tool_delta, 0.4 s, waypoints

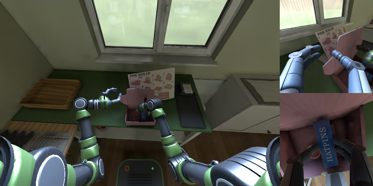R 29 782 400, 3 98 20, 99 0 -14, 35, tips 0 -26 145, 12 25 146, -12 28 147. L -159 583 454, 57 20 79, 78 16 -60, 29, tips 0 24 145, 12 -23 147, -12 -23 147. Base. Head 0 52. Camera 855, 0 79 61, 100 0 0

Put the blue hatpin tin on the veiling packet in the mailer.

R493500532500500500486t500508498i500495499m500492498 L500501500500500500501t500500500i500500500m500500500 B500500500
